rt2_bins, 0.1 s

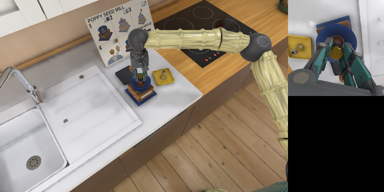R 863 -204 159, -2 -1 -100, 72 70 -2, 26. Camera 469 263 908, 34 -43 -84, -78 -62 0

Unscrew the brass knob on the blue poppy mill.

0 128 128 128 128 128 168 217
